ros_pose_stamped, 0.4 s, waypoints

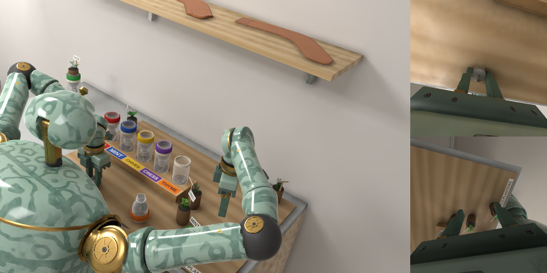R 462 -296 181, 0 0 -100, -90 -44 0, 68. L 392 175 25, 0 0 -100, 1 -100 0, 30. Base. Camera -328 -684 929, 72 45 -52, 60 -79 15
right_pose: {position: {x: 0.4622, y: -0.2957, z: 0.1811}, orientation: {x: -0.848, y: 0.530, z: -0.001, w: 0.001}}
right_gripper: {position: 0.0682}
left_pose: {position: {x: 0.3924, y: 0.1752, z: 0.0252}, orientation: {x: 1.000, y: 0.003, z: 0.000, w: 0.000}}
left_gripper: {position: 0.0304}
base: {forward: 0.0000, left: 0.0000, turn_left: 0.000}

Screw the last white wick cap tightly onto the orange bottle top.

right_pose: {position: {x: 0.4628, y: -0.2953, z: 0.1808}, orientation: {x: -0.848, y: 0.530, z: -0.001, w: 0.001}}
left_pose: {position: {x: 0.3910, y: 0.1078, z: 0.0717}, orientation: {x: 0.983, y: 0.182, z: 0.001, w: 0.000}}
left_gripper: {position: 0.0247}
base: {forward: 0.0000, left: 0.0001, turn_left: 0.000}
